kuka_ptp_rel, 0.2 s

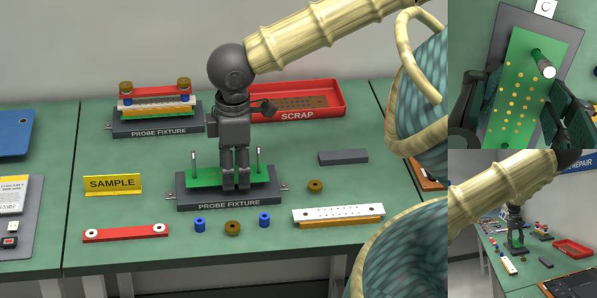R joints 125 35 52 113 -68 -66 4, 670 -111 51, -1 0 -100, -87 50 0, 55. Torso joints 479. Camera -243 524 963, 66 -44 -61, -57 -82 -3

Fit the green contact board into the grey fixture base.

PTP_REL {A1 -0.34, A2 -0.03, A3 -0.21, A4 0.09, A5 -0.41, A6 0.39, A7 0.17}
GRIP(49.2)
